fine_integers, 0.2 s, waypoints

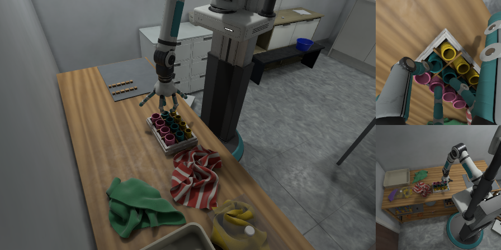R 531 100 115, 1 2 -100, 43 90 2, 46, tips 0 -31 147, 111 -36 131, 18 25 146, -18 25 147, -111 -36 131. Base. Camera 1054 738 769, -54 -50 -68, -71 70 5
53131,10049,11500,6851,30593,282,4588,0,-3054,14655,11093,-3615,13094,1849,2548,14646,-1825,2480,14669,-11110,-3591,13063,0,0,0

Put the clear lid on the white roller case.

53503,11840,13112,10983,29182,741,4574,0,-3042,14655,11265,-3666,13003,1872,2559,14642,-1858,2453,14666,-11208,-3603,12973,-12,14,0
